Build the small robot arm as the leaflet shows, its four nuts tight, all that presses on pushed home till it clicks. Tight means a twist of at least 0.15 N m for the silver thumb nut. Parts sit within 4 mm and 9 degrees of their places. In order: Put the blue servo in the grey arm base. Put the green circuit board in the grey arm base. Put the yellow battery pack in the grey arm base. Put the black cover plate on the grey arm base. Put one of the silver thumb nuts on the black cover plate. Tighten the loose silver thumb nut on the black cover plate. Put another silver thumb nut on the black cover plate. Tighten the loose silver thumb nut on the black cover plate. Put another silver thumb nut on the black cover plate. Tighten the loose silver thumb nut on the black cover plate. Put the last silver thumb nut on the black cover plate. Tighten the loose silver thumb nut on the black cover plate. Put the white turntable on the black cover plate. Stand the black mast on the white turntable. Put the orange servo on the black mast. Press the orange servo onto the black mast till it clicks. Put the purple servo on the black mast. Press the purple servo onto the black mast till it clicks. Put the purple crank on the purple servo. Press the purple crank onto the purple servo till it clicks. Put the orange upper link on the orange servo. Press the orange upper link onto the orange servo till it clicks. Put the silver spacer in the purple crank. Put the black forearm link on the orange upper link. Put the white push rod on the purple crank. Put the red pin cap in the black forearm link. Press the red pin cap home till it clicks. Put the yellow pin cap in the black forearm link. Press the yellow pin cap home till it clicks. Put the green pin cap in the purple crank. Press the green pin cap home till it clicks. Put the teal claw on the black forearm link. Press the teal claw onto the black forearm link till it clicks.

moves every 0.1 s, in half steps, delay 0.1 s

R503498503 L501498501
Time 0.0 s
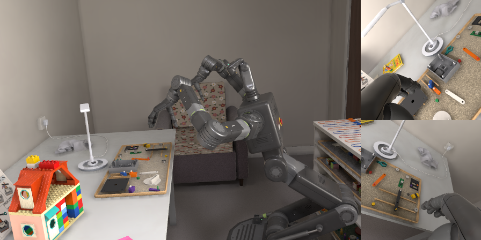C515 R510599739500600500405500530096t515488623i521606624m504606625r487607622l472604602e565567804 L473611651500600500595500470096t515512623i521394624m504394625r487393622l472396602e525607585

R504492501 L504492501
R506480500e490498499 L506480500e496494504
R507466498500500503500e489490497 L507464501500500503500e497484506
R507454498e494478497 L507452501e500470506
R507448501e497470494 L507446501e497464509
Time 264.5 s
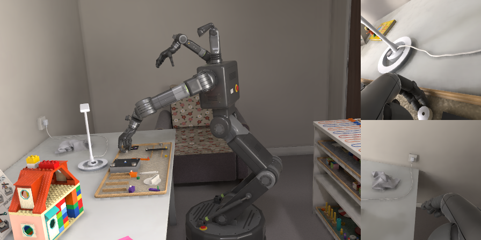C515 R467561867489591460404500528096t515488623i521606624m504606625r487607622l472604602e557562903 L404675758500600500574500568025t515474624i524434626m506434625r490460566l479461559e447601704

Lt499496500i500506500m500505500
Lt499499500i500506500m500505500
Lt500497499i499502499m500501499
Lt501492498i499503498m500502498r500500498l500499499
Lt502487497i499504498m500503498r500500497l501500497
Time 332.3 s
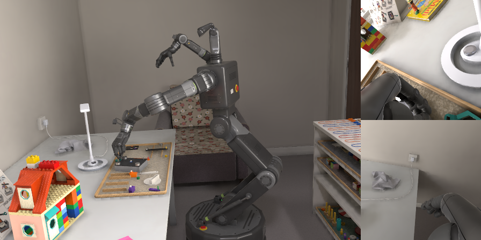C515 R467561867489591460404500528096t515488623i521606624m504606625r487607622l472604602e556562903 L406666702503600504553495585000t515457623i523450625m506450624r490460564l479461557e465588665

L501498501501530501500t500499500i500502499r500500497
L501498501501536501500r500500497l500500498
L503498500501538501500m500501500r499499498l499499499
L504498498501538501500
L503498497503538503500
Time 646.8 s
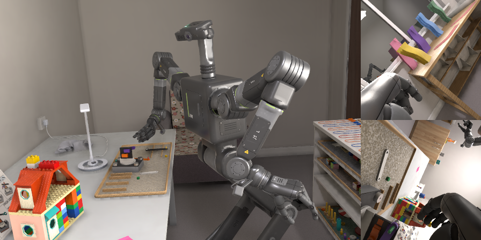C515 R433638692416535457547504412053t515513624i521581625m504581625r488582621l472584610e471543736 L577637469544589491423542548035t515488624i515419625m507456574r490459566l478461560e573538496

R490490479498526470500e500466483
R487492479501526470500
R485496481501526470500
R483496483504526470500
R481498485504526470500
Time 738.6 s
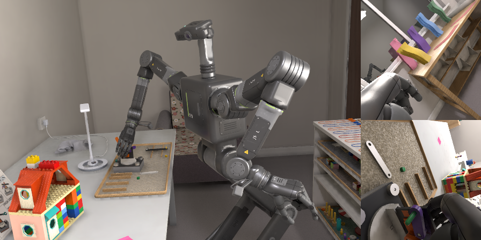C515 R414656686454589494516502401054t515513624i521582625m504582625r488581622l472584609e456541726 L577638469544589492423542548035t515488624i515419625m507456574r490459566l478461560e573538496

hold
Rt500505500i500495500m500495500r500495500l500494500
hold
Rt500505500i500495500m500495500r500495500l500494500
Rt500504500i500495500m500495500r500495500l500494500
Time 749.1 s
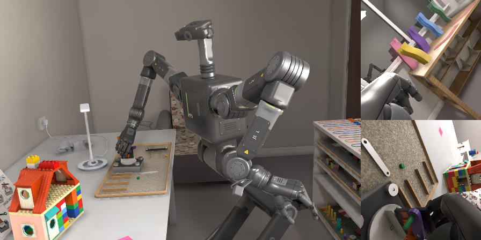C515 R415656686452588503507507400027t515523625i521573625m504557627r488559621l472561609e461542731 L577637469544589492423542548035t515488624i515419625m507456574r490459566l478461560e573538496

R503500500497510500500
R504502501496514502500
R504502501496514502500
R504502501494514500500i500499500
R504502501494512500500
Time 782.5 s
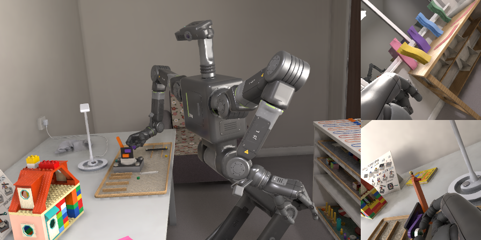C515 R428651692498539408400497501004t518533607i518559608m507545563r490543556l478542551e467561740 L577637469544589492423542548035t515488624i515419625m507456574r490459566l478461560e573538496

R498498493
R497500492
R497498492
R498500493
hold
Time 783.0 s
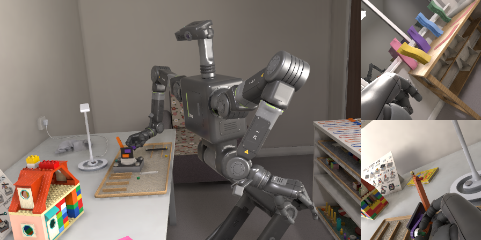C515 R428651690498537407400497501004t518533607i518559608m507545563r490543556l478542551e467562740 L577637469544589491423542548035t515488624i515419625m507456574r490459566l478461560e573538496

hold
hold
Rt500502499i500497499
Rt501500500i500499500
Rt500499500i500501500
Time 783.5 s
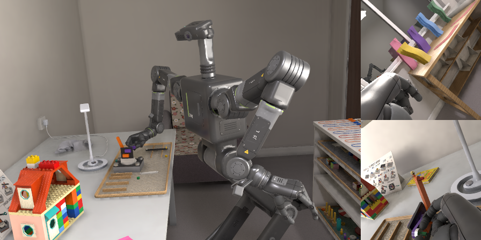C515 R428651689498537407400497501004t518533607i518559608m507545563r490543556l478542551e467562740 L577637469544589492423542548035t515488624i515419625m507456574r490459566l478461560e573538496

Rt500498500i500502500
Rt500497501i500503500
Rt500496500i500505500m500500501r500500501l500500501
Rt499496500i499506500m500499505r500498503l501498504
Rt499498499m500500506r500499503l500499503
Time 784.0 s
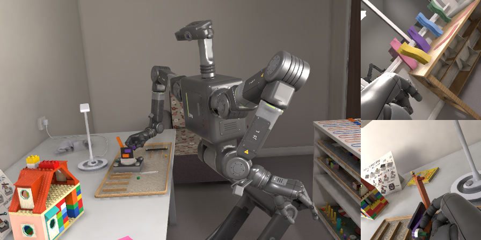C515 R428651689498537407400497501010t518529607i518563608m507544564r490543557l478542551e467562740 L577637469544589492423542548035t515488624i515419625m507456574r490459566l478461560e573538496

Rm500500506r500498506l501498505
Rm500500506l500500503
Rr500500504l500500503
Rm500500503r500500502l500500502
Rr500500502
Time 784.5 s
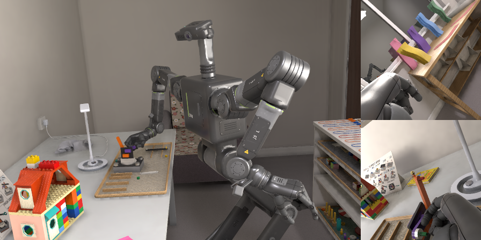C515 R428651689498537407400497501013t517527606i517566608m507544573r490541564l478540558e467562740 L577637469544589492423542548035t515488624i515419625m507456574r490459566l478461560e573538496

Rl501500501
Rr500500501l501500501
R499498501
R500498511
R501500523
R499500530
R499500533
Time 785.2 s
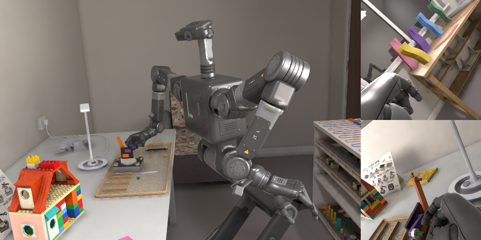C515 R429651692498538407400497501013t517527606i517566608m507544574r490541566l479540559e467562740 L577637469544589492423542548035t515488624i515419625m507456574r490459566l478461560e573538496

R503500547
R504500556
R502500541
R499498516
hold
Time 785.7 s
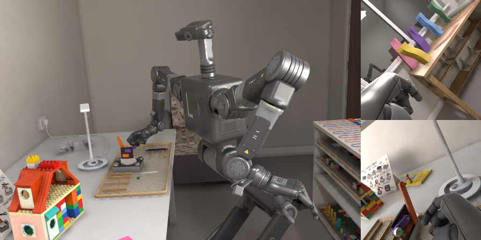C515 R429651703498538407400497501013t517527606i517566608m507544574r490541566l479540559e467562740 L577637469544589491423542548035t515488624i515419625m507456574r490459566l478461560e573538496

hold
hold
Rt500499501i500502502m500500501
Rt501493509i500509511m499500512
Rt501480517i501524517m498513534
Rt500469515i505532512m499544546
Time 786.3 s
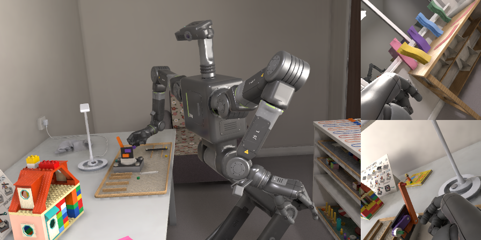C515 R429651703498537407400497501016t517525609i517570613m506543578r490541566l479540559e467562740 L577637469544589491423542548035t515488624i515419625m507456574r490459566l478461560e573538496

Rt498470507i506524505m501557536
Ri505511500m502541515
Rt498492498i503506499m501524501
Ri501503499m500510499
hold
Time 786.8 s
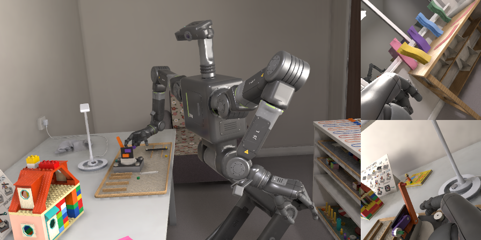C515 R429651703498537407400497501096t516489623i524605625m506603625r490541566l479540559e467562740 L577637469544589491423542548035t515488624i515419625m507456574r490459566l478461560e573538496

hold
hold
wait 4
R505502513506490506500t500504501i500497501m500498500
R512506528512482511500t500513501i500489501m500493500
R518506539516476515500t500517501i500485501m500487500
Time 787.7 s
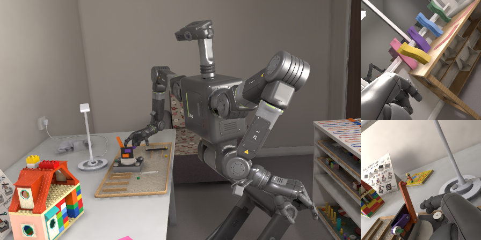C515 R430651705501540408400495497096t515491623i524604625m506605625r490541566l479540559e467562740 L577637469544589492423542548035t515488624i515419625m507456574r490459566l478461560e573538496

R518506542517474517500t500515501i500488500m500487500
R518504542519472518500t500513500i500489500m500488500
R519504541519472518500t500513500i500488500m500488500
R519502538519474518500t500511500i500488500m500488500
R518500536519474518500t500510500i500488500m500488500
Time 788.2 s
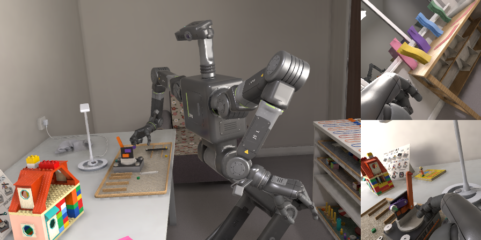C515 R436653716514555418406482472053t515514624i524581625m506584625r490541566l479540559e467563741 L577637469544589491423543548035t515488624i515419625m507456574r490459566l478461560e573538496

R516498535519472518500t500509500i500489500m500488500
R516498535519472518500t500503500i500495500m500490500
R516498535519472518500t500502500i500496500m500495500
R516498535519472518500t500501500m500499500
R518496534519472518500t501514497i499492498m500495498r500500498l500500499
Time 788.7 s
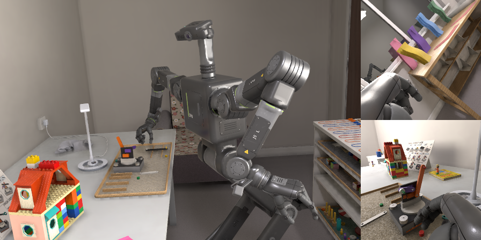C515 R441654726522571433419475447031t515523624i524569626m506570625r490541566l479540559e467563740 L577637469544589491423543548035t515488624i515419625m507456574r490459566l478461560e573538496

R518496531520472519500t500501500i500499500m500499500r500500501l500499501
R518498531522472518500t500509498i500496499m500495499r500500499l500500499
R518498531520472516500t499495501i501504501m500501501r500500501l500500501
R516498529519474518500
R516498529519472518500
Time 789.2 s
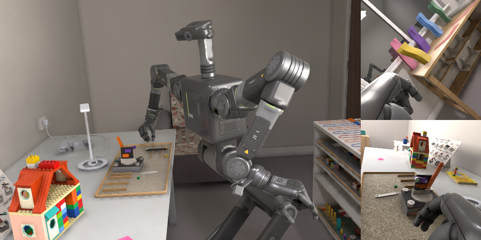C515 R446654735523585452439475425022t515529623i524566625m506567625r490541565l479539559e467560740 L577637469544589491423543548035t515488624i515419625m507456574r490459566l478461560e573538496

R516498526519472518500i500501500
R516498526519472518500
R515502525519472518500
R515504525519472518500
R513506524520474516500
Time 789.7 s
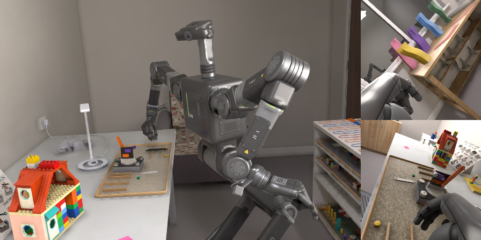C515 R450655743518595473464481409027t515526624i524568625m506568625r490541566l478539560e467555739 L577637469544589491423543548035t515488624i515419625m507456574r490459566l478461560e573538496

R515508522520474516500
R515514519519472518500
R512518517519472518500
R509526511519474518500
R507532507517476517500
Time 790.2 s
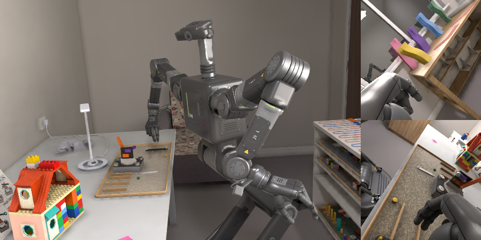C515 R454659749507600493489493401027t515526624i524568625m506568625r490541566l478539560e467551738 L577637469544589491423543548035t515488624i515419625m507456574r490459566l478461560e573538496

R504534501512484511500
R500532500506492506500
R499520499
hold
hold
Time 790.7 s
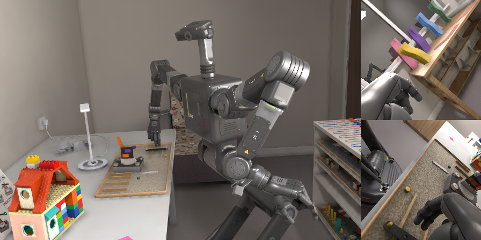C515 R454666750500600500499500400027t515526624i524568625m506568625r490541566l478539560e467554739 L577637469544589491423543548035t515488624i515419625m507456574r490459566l478461560e573538496

hold
R501510499
R503520500
R501524501
R499518501
R499514499
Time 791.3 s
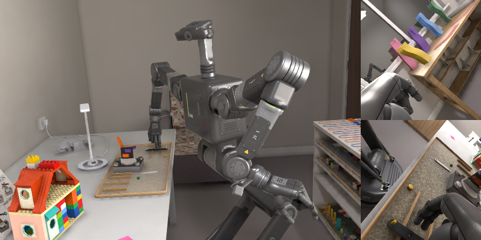C515 R455669751500600500499500400027t515526624i524568625m506568625r490541566l478539560e467556739 L577637469544589491423542548035t515488624i515419625m507456574r490459566l478461560e573538496

R499512499
R499510499
R499510499
hold
hold
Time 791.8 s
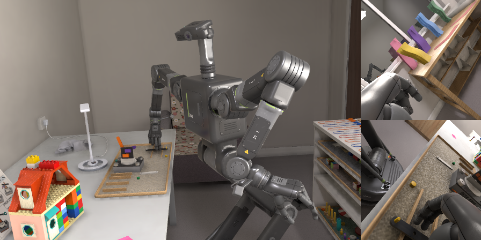C515 R455673751500600500499500400027t515526624i524568625m506568625r490541566l478539560e467560740 L577637469544589491423543548035t515488624i515419625m507456574r490459566l478461560e573538496

hold
Rt500505500i500495500m500495500
hold
Ri500495500m500495500
Rt500504500i500495500m500495500
Ri500495500m500495500
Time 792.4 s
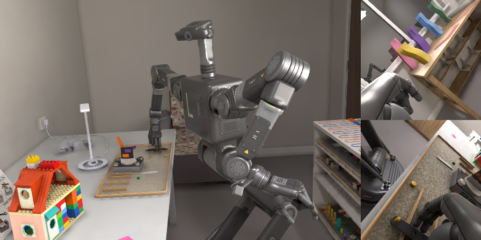C515 R455673751500600500499500400017t515530624i524563625m506562625r490541566l478539560e467560740 L577637469544589491423543548035t515488624i515419625m507456574r490459566l478461560e573538496

Rt500503500i500495500m500495500
Rt500499500m500501500
Rt501506498i499498499m500498498l500500499
Rt502514496i499495498m500495497r500500497l501500497
Rt502518494i498493497m500492496
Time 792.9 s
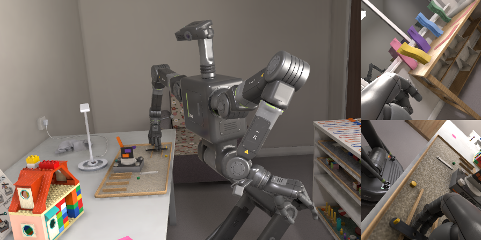C515 R455673751500600500499500400013t515531624i524559626m506560625r490541566l478539559e467560740 L577637469544589491423543548035t515488624i515419625m507456574r490459566l478461560e573538496

R499496499r500500497l501501497
R499492499m499492497r500500497l501500498
R499484499i499492497l500500498
R500480497t501515495r500500497l500500498
R499476499
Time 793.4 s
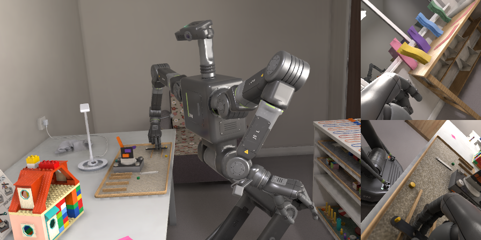C515 R455671751500600500499500400011t515533624i523559625m506559625r490540561l479540555e467559740 L577637469544589491423543548035t515488624i515419625m507456574r490459566l478461560e573538496

R499476499r500500497l500501498
R499480499
Rm500498499r499501498l500501498
Rt500491504i501504502m501503503r500500508l500498507
R500498500t500494504i501501502m501501503
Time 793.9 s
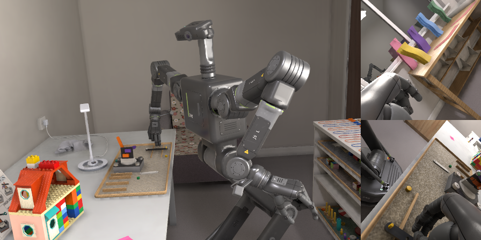C515 R455667751500600500499500400000t515544621i523554623m506553622r490541558l479541552e467555739 L577637469544589491423543548035t515488624i515419625m507456574r490459566l478461560e573538496

Rt500496503m501499502r500500507l500499506
R499498499t500502501i500497501m500496501
R499496499t500504500i500496500
R499490499t500501500i500498500m500503500
R499488499t500492500i500508500m500510500
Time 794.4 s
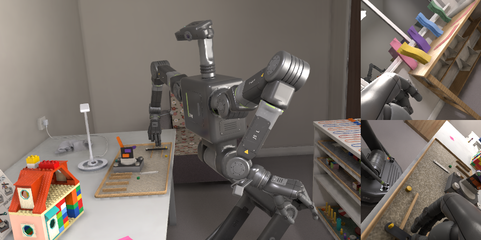C515 R455667751500600500499500400000t515540624i524553626m506551626r490540566l478539560e467554739 L577637469544589491423543548035t515488624i515419625m507456574r490459566l478461560e573538496

Rt500486500i500515500m500515499
R499498499t500486500i500514500m500513500
hold
hold
Rt500499500
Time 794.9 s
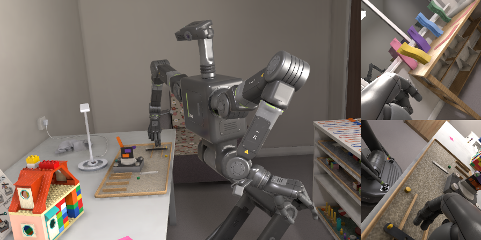C515 R455666751500600500499500400026t515526624i524567626m507568625r490540566l478539560e467553739 L577637469544589491423543548035t515488624i515419625m507456574r490459566l478461560e573538496

hold
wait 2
R499486501
R497476506499502499500
R497490506
R499514501
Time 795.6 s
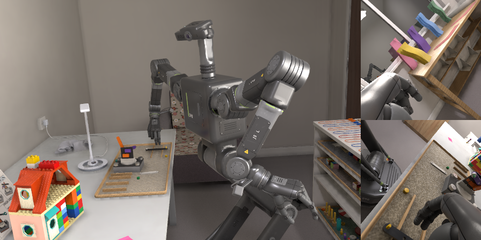C515 R455664751500600500498500400028t515525624i524568626m507569625r490540566l478539560e467552738 L577637469544589491423543548035t515488624i515419625m507456574r490459566l478461560e573538496

R499518499
hold
hold
hold
R501510499501500501500
R501522499
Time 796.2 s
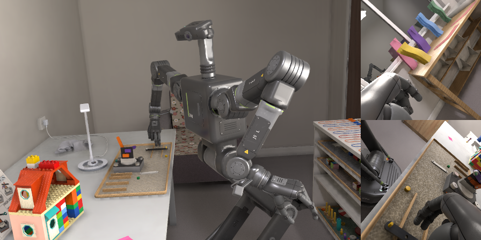C515 R455666752500600500498500400028t515525624i524568626m507569625r490540566l478539560e467554739 L577637469544589491423543548035t515488624i515419625m507456574r490459566l478461560e573538496

R500524497
R497518500
R499516499
R499514499
R499510499
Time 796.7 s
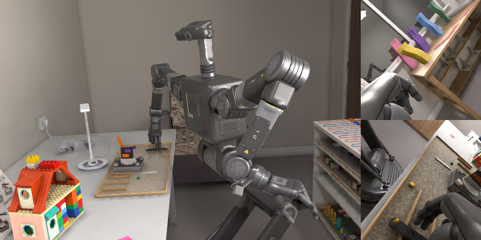C515 R455672752500600500498500400028t515525624i524568626m507569625r490540566l478539560e467559740 L577637469544589491423543548035t515488624i515419625m507456574r490459566l478461560e573538496

R499508499
hold
hold
hold
Rt500505500i500494500m500495500
hold
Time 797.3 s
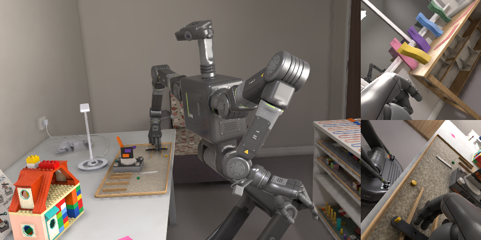C515 R455673752500600500498500400028t515525624i524568626m507568625r490540566l478539560e467560740 L577637469544589491423543548035t515488624i515419625m507456574r490459566l478461560e573538496

Rt500505500i500494500m500494500
Rt500504500i500494500m500494500
Rt500504500i500494500m500494500
Rt500504500i500494500m500494500
Rt500503499i499497499m500498499
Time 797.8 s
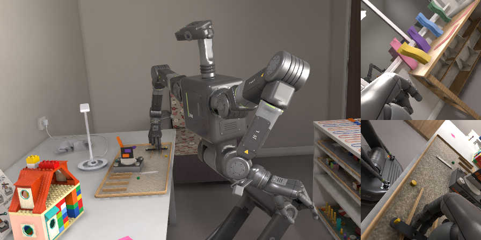C515 R455673752500600500498500400014t515531625i524559626m507560626r490540566l478539560e467560740 L577637469544589491423543548035t515488624i515419625m507456574r490459566l478461560e573538496

R499500499t501510497i499495498m499496498r500500498l501500498
Rt501517494i498493497m499494496r500500497
Rt502518494i498492497m499493496r500500497l501500497
R499496499t502518494i498491497m500491496r500500497
R499492499r500500497l501500497
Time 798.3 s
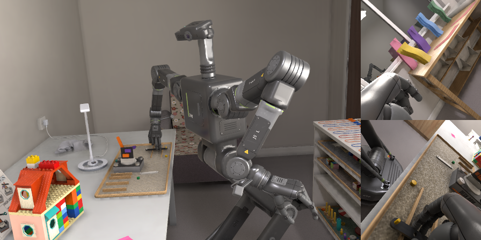C515 R455673752500600500498500400011t515533624i523558626m506559625r490540563l479539557e467560740 L577637469544589491423543548035t515488624i515419625m507456574r490459566l478461560e573538496

R499484499r500500497
R500480500r500500497l500500498
R499476499r500500497l500500498
R500476497
R499480499r500501498l500501498
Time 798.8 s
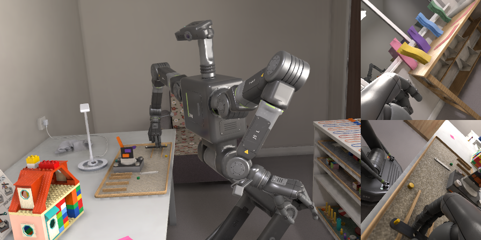C515 R455669752500600500498500400011t515532624i524558626m507559625r491540559l479539553e467557740 L577637469544589491423543548035t515488624i515419625m507456574r490459566l478461560e573538496

R499488499
hold
Rr499501499l500501499
hold
R499498499
R499484499499506499500r500501499l500501500
R496470499496510496500
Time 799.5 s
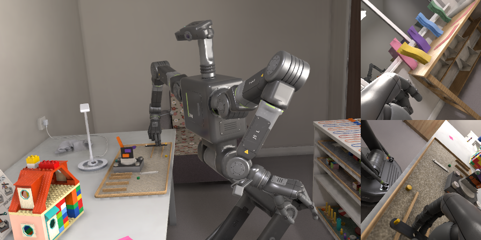C515 R455667752500600500498500400011t515532624i524558626m507559625r490542557l478541551e467555739 L577637469544589491423543548035t515488624i515419625m507456574r490459566l478461560e573538496

R489456497488518492500
R483452495481524488500
R477450492478528485500
R473456488478528485500
R468462484477526484500
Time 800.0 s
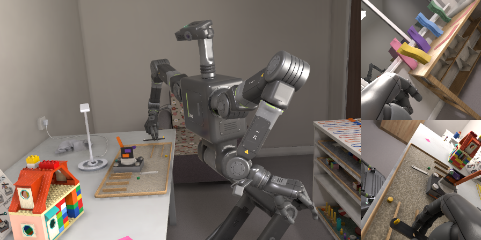C515 R452656750508599486478488403011t515532624i524558626m507558625r490542556l478542551e467553738 L577637469544589491423543548035t515488624i515419625m507456574r490459566l478461560e573538496

R468466481477524484500
R467468477476524482500
R465472475476524482500
R465476473474524481500
R467478471474522481500
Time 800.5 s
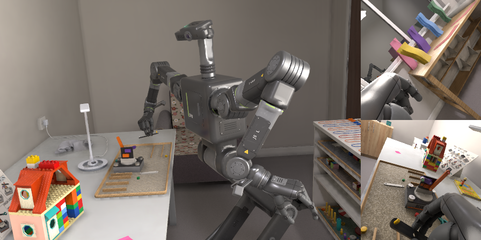C515 R444648744517591463455473415011t515532624i524558626m507558625r490542556l478542551e467556739 L577637469544589491423543548035t515488624i515419625m507456574r490459566l478461560e573538496

R467482468474522481500
R467482468474522481500
R465484467474522481500
R465486467474520481500
R467490465475520479500
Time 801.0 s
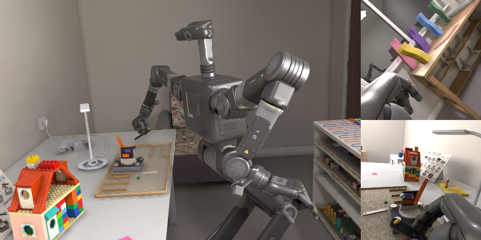C515 R435643736522576439435465433011t515532624i524558626m507558625r490542556l478542551e467561740 L577637469544589491423543548035t515488624i515419625m507456574r490459566l478461560e573538496

R467490465475520479500
R467490465475520479500
R467492465474520481500
R468494464474520481500
R468496464473520479500
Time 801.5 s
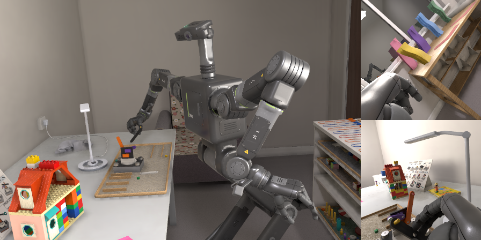C515 R428640727522559422420465451011t515532624i524558626m507558625r490542556l478542551e467566741 L577637469544589491423543548035t515488624i515419625m507456574r490459566l478461560e573538496

R468496464474520478500
R468498467475520479500
R468498467475520479500
R468498467473520479500
R467498468473518479500
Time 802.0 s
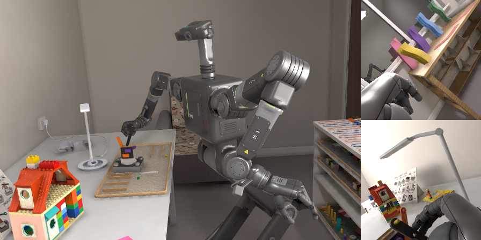C515 R419639717514532406407473476011t515532624i524558626m507558625r490542556l478542551e467570741 L577637469544589491423543548035t515488624i515419625m507456574r490459566l478461560e573538496

R468500467474518481500
R469500465474518481500
R471500464474520481500
R474500458473518482500
R479500455476516485500
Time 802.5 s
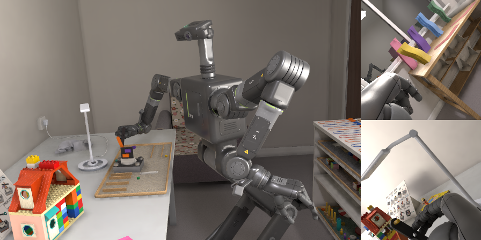C515 R411638709502507400401487497011t515532624i524558626m507558625r490542556l478542551e467575741 L577637469544589491423543548035t515488624i515419625m507456574r490459566l478461560e573538496

R488498455483512489500
R493498461491506495500
R498498476497502497500
R498500490
hold
